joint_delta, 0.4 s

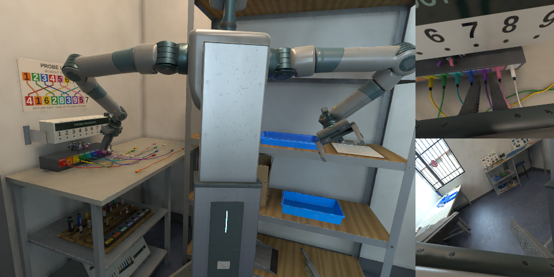R joints 70 111 -135 136 -84 93 -101, -118 -427 1048, -89 31 -33, 45 66 -60, 128. L joints 73 77 -114 101 -139 60 -63, 473 672 872, 19 46 -87, 93 -38 0, 22. Torso joints 850. Base. Camera -889 128 1235, 98 -7 -20, -6 -100 4

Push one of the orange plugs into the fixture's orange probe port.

R500500501500501501500500 L507488512604536658695500 B500500500
